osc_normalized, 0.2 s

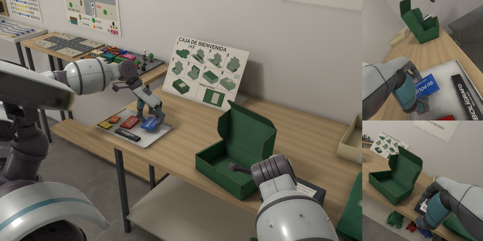R 711 -209 166, 16 19 -97, 93 30 21, 49, tips 21 23 153, 29 93 155, 5 93 155. L 780 495 36, 0 0 -100, -51 86 0, 33, tips 23 -22 143, 22 -95 146, 9 -56 79. Base. Camera 8 -675 898, 54 66 -52, 77 -63 -1

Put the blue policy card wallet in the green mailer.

[0.000, 0.000, 0.000, 0.000, 0.000, 0.000, 0.18, 0.000, 0.000, 0.000, 0.000, 0.000, 0.000, 0.000, 0.000, 0.000, 0.001, -0.008, 0.064, 0.000, 0.000, 0.000, 0.71, 0.000, 0.000, 0.000, 0.000, 0.000, 0.000, 0.000, 0.000, 0.000, 0.000, 0.000, 0.000]
